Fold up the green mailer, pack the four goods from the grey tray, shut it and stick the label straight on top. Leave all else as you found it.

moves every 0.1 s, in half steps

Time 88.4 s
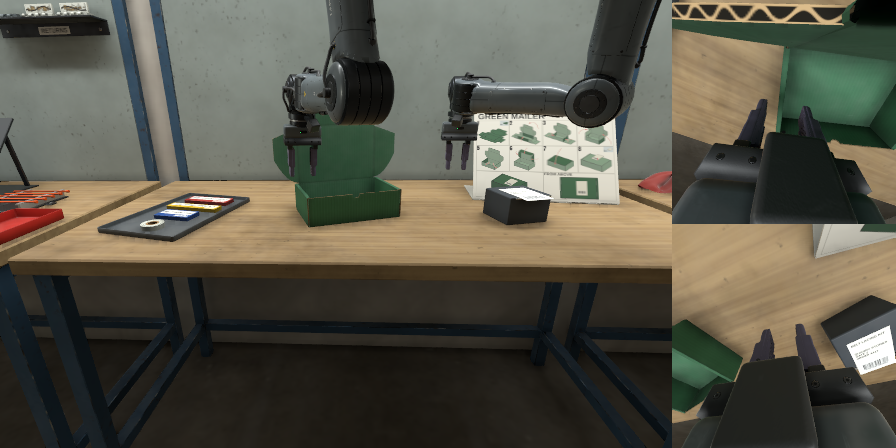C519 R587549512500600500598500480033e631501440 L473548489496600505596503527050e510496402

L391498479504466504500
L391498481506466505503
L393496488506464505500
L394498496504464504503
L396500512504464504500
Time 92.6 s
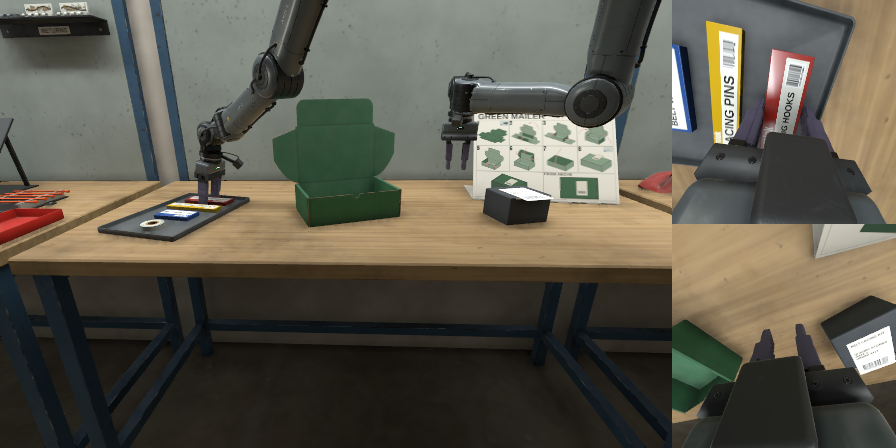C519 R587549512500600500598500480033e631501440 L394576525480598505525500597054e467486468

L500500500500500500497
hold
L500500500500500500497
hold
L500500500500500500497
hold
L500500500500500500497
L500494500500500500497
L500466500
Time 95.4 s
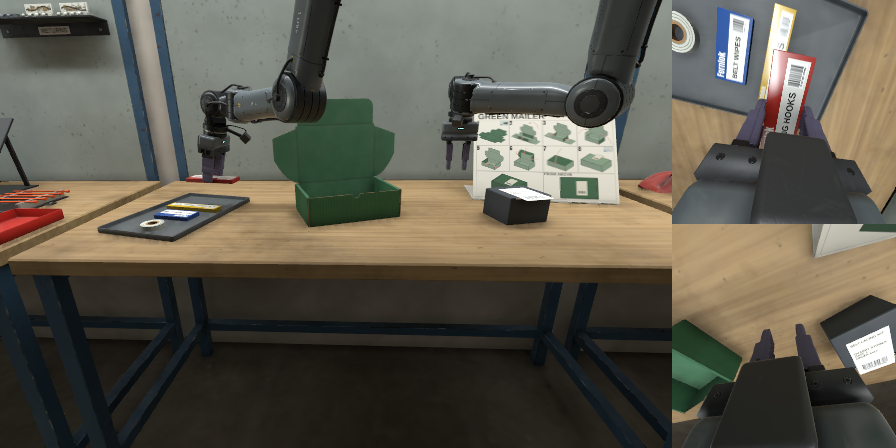C519 R587549512500600500598500480033e631501440 L407554508479598504517499599050e482499445

L562482418498488500500
L564482416498488500500
L564482416500488500500
L568484420500488498500
L575486427498486498500
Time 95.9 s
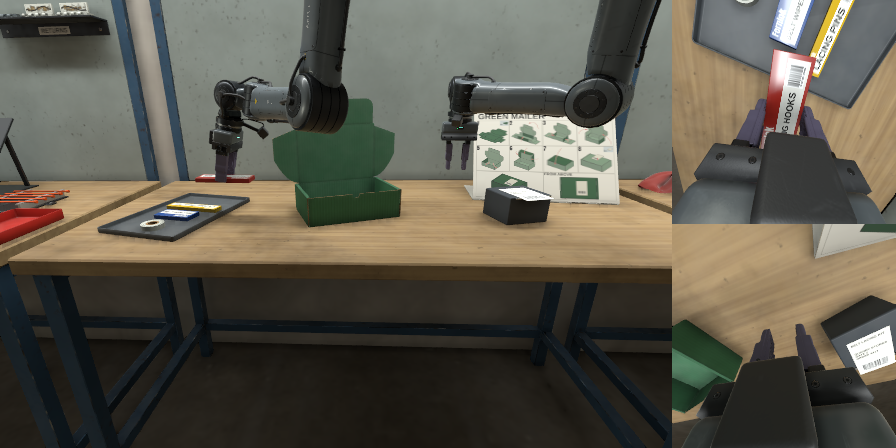C519 R587549512500600500598500480033e631501440 L424549486479598502505499600050e493501419

L585488448498486500500
L596492467500486500500
L601498490500486500500
L604502508500486498500
L605504520500486498500
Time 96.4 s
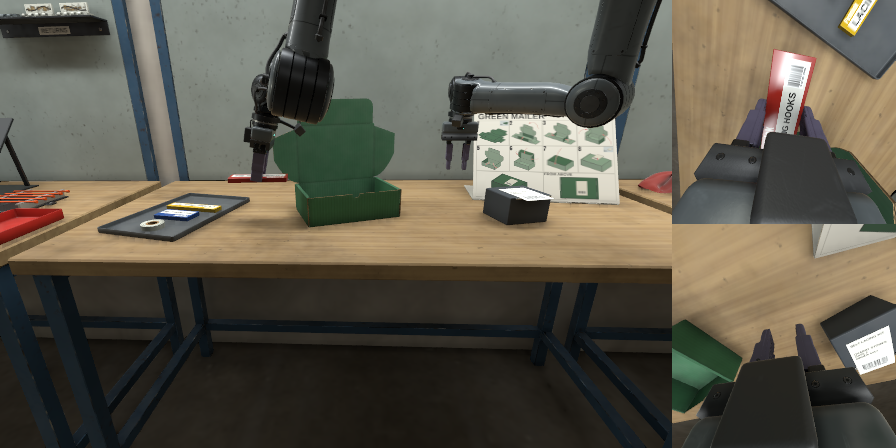C519 R587549512500600500598500480033e631501440 L450547479479598499492499600050e485493397

L606504524500488498500
L604504524500488498500
L604506526500488498500
L604506526500488498500
L604504526500486498500
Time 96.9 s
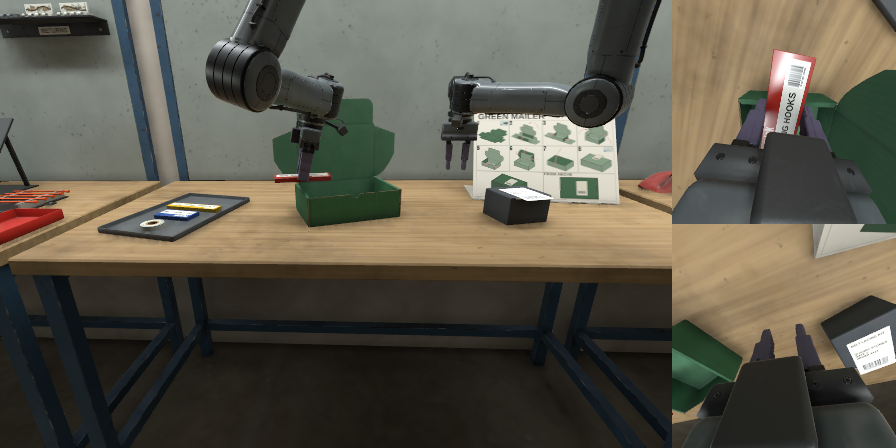C519 R587549512500600500598500480033e631501440 L479549486479598497481499598050e463489407

L604504526498486500500
L602506526498488500500
L594516523500490498500
L582530520500490498500
L551554513
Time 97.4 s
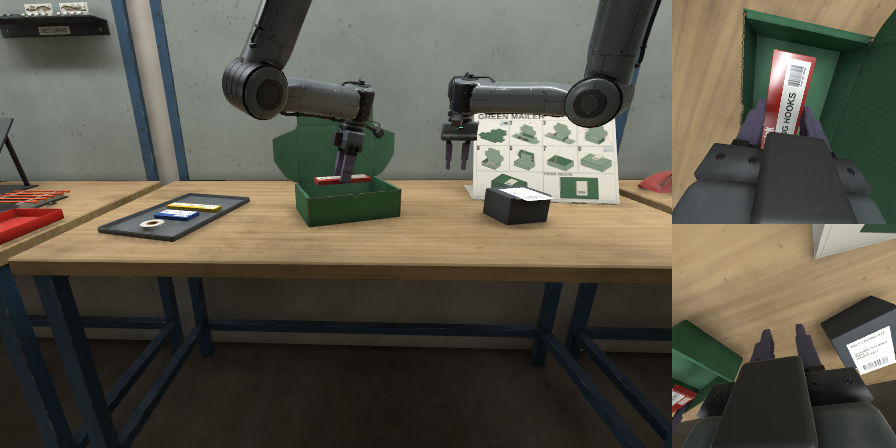C519 R587549512500600500598500480033e631501440 L504553492480598493470500595050e465494426

L518574506
L502584498
L498582498
L500564500
L498542500502500500512
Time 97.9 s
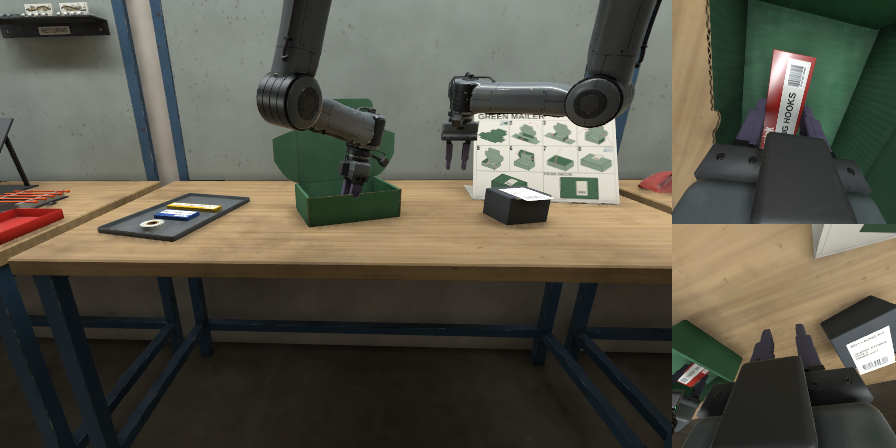C519 R587549512500600500598500480033e631501440 L507573493480598493469501595050e481499421

L498520500
hold
hold
L500500500
hold
hold
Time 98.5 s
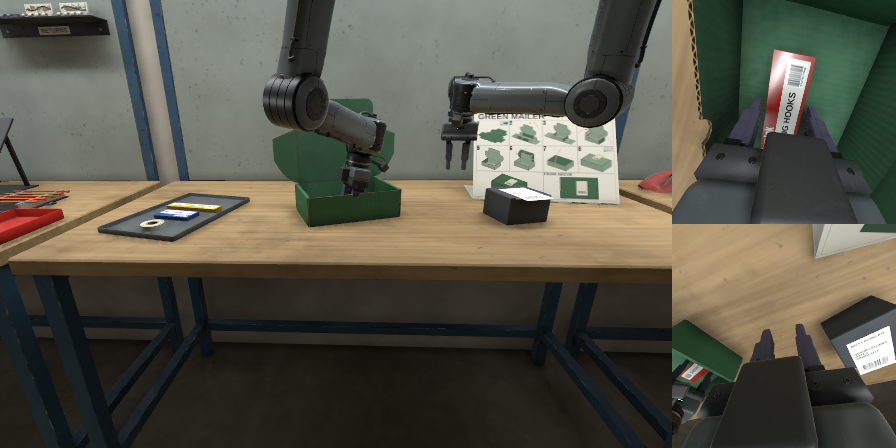C519 R587549512500600500598500480033e631501440 L507576493480598494469500595062e483499420

hold
L500452502
L500406502
L494390501
L488396495
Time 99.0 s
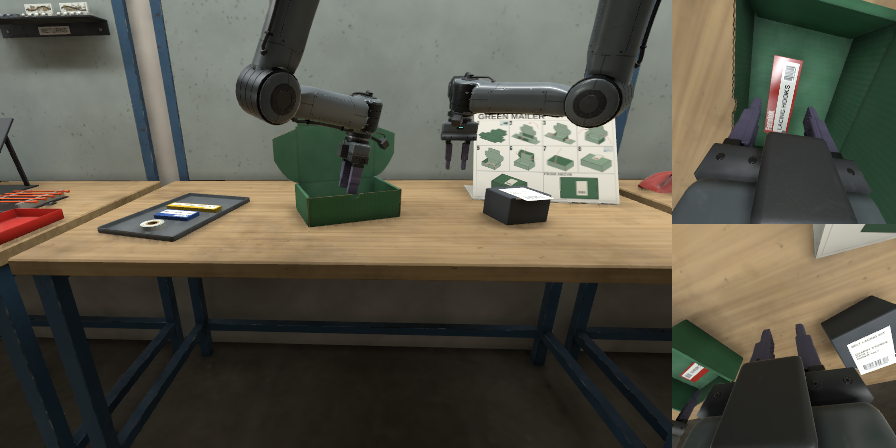C519 R586549512500600500598500480033e631501440 L506557493480598494469499595062e470496425

L459424488498504500500e445474491
L424454481498510500503
L402478472498512500500
L396490474500514500504
L396496476500514500500
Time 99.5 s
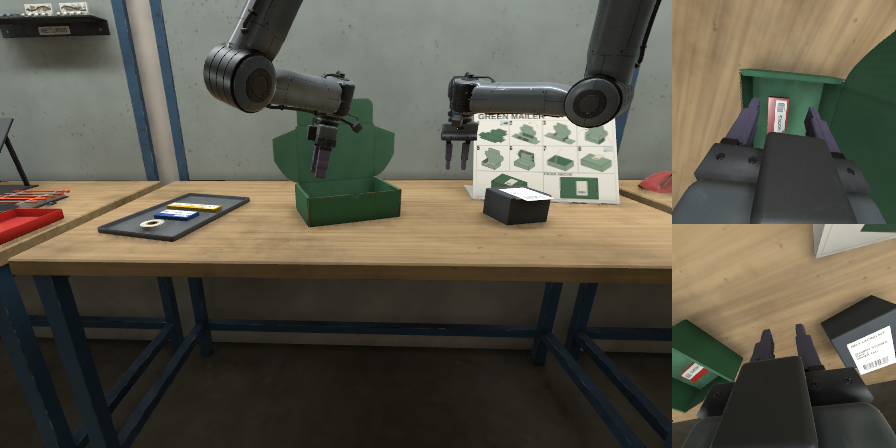C519 R587549512500600500598500480033e631501440 L483547487480598496479500598066e461489413

L394498476500514502500
L392498475500514502500
L392498475500514502503
L392498477500514502500
L391498479500514502500
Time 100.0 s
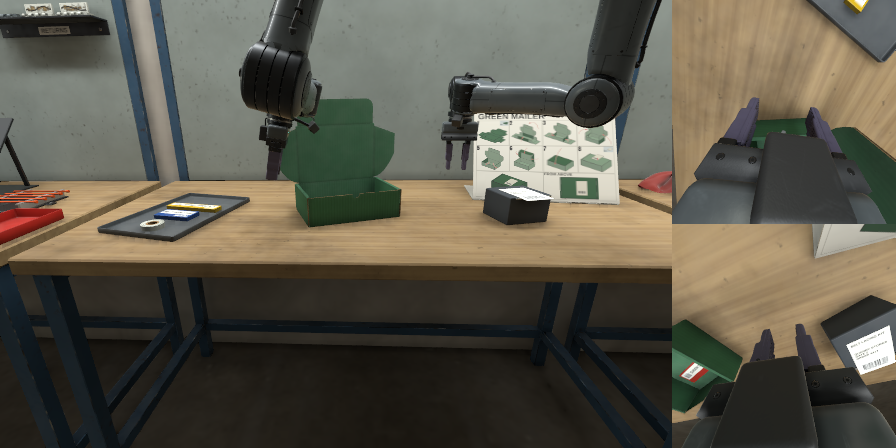C519 R587549512500600500598500480033e631501440 L454547481480598499492500600069e479492398

L391500485500514502500
L390504491500514502503
L389508501500514502500
L391510509500514502500
L392510518500514502500
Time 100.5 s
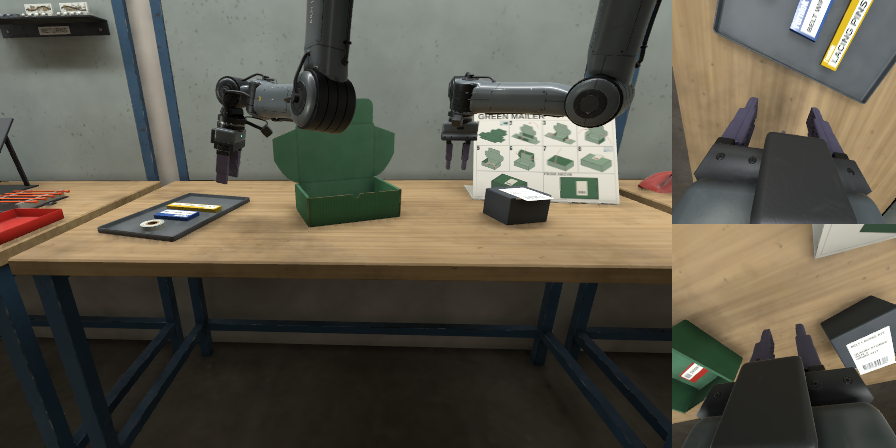C519 R587549512500600500598500480033e631501440 L424548480480598501506500600072e495500414

L393512522500514502500
L393512526500514502500
L395512526500514500504
L393512528500514500500
L397516526502514502500
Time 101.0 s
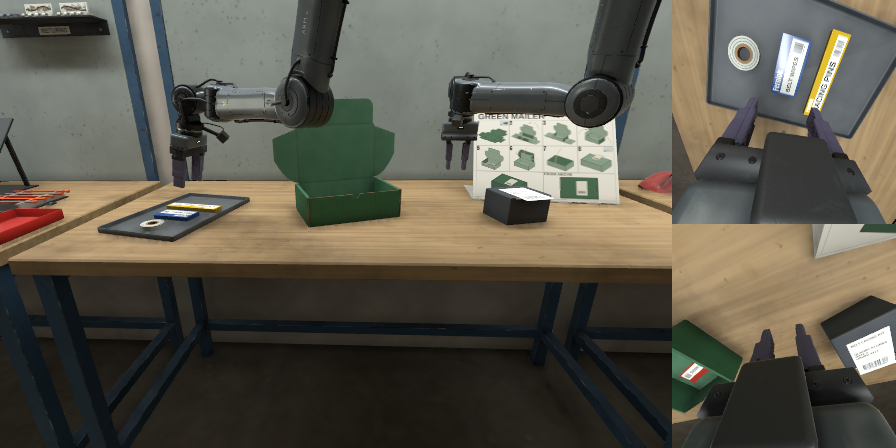C519 R587549512500600500598500480033e631501440 L394552486480598504519500598072e485500438

L415538522502512502500
L440556518500508500500
L471540511
L491514507
hold
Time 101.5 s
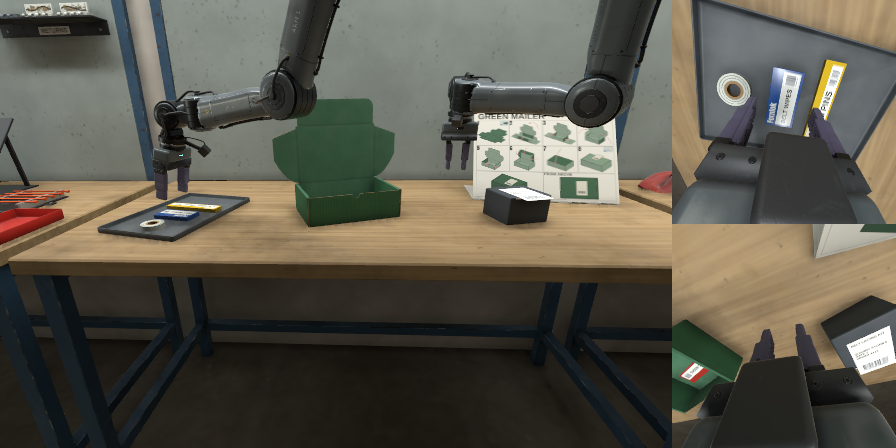C519 R587549512500600500598500480033e631501440 L384561489480598505524500597076e475496449

hold
hold
hold
L500534500500502500500
L498568502502504500500
L500572502
